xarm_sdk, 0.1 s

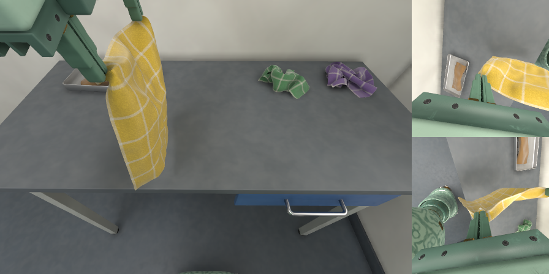R 366 137 1192, 27 1 -96, 96 0 27, 2. L 575 136 1185, 27 1 -96, -96 -1 -27, 2. Base. Head 0 52. Camera 160 0 1320, 62 0 -79, 0 -100 0
right.set_servo_cartesian([366.3, 137.3, 1191.6, 164.2, -0.4, 90.1])
right.set_gripper_position(12)
left.set_servo_cartesian([575.3, 135.9, 1185.0, -164.1, 0.3, -89.5])
left.set_gripper_position(14)
base.move(0.0, 0.0, 0.0)
head.move(-0.1, 52.0)

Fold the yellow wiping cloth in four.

right.set_servo_cartesian([365.0, 142.4, 1180.2, 164.8, -0.4, 90.1])
right.set_gripper_position(0)
left.set_servo_cartesian([574.0, 141.0, 1173.4, -164.6, 0.3, -90.0])
left.set_gripper_position(0)
base.move(0.1, 0.0, 0.0)
head.move(0.0, 52.0)
